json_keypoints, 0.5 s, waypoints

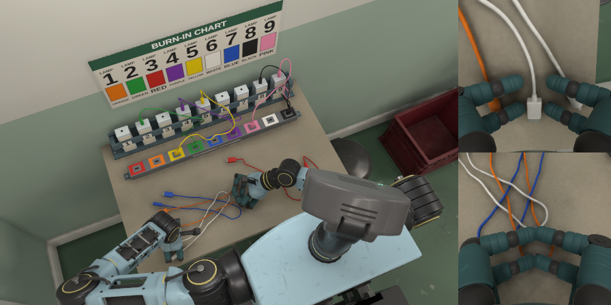R 368 56 812, 20 70 -69, 96 -26 1, 0, tips 19 -4 110, 19 7 111, -19 5 109, -19 -6 109. L 295 293 792, 0 0 -100, -97 24 0, 21, tips 19 19 109, 19 -19 109, -19 -19 109, -19 19 109. Base. Camera -38 223 2125, 39 -14 -91, -37 -93 -1
{"right": {"points": [344.3, -28.2, 894.5, 358.1, 58.5, 812.1, 377.4, 53.2, 812.2], "thumb": [18.6, -3.6, 109.9], "index": [18.6, 6.5, 110.8], "middle": [-18.6, 4.9, 109.5], "ring": [-18.6, -5.8, 108.9]}, "left": {"points": [295.2, 293.3, 912.3, 275.3, 298.4, 792.3, 315.3, 288.4, 792.3], "thumb": [18.6, 18.7, 108.6], "index": [18.6, -18.7, 108.6], "middle": [-18.6, -18.8, 108.7], "ring": [-18.6, 18.8, 108.7]}, "base": [0.0, 0.0, 0.000]}

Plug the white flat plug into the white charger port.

{"right": {"points": [345.0, -29.1, 891.4, 358.8, 57.7, 809.0, 378.1, 52.4, 809.2], "thumb": [18.6, 3.6, 104.0], "index": [18.6, -4.9, 101.5], "middle": [-18.6, -4.6, 102.0], "ring": [-18.6, 4.4, 102.5]}, "left": {"points": [296.0, 294.9, 909.1, 280.7, 298.9, 789.1, 311.3, 291.2, 789.1], "thumb": [18.6, 13.7, 109.7], "index": [18.6, -14.7, 109.7], "middle": [-18.6, -13.7, 109.7], "ring": [-18.6, 13.8, 109.7]}, "base": [0.0, 0.1, 0.000]}
